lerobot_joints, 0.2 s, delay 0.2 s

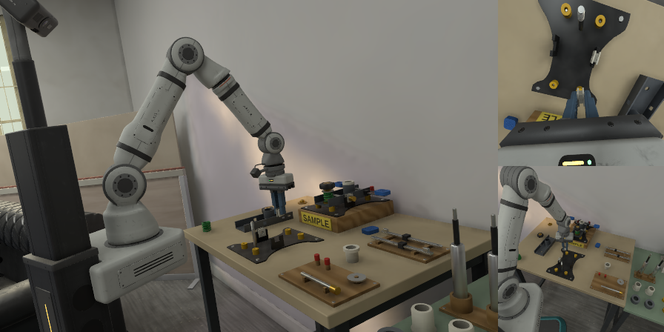R joints 31 29 118 0 33 -29, 457 -238 92, 0 0 -100, 5 100 0, 12. Torso joints 544. Base. Camera -552 -961 417, 77 63 -13, 61 -78 -14
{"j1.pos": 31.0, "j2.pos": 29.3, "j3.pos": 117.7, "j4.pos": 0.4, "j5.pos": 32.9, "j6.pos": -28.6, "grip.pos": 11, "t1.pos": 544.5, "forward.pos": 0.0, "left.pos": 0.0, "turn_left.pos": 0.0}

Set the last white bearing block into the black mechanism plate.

{"j1.pos": 41.7, "j2.pos": 25.7, "j3.pos": 125.7, "j4.pos": 0.1, "j5.pos": 28.6, "j6.pos": -21.9, "grip.pos": 0, "t1.pos": 544.4, "forward.pos": 0.0, "left.pos": 0.0, "turn_left.pos": 0.0}
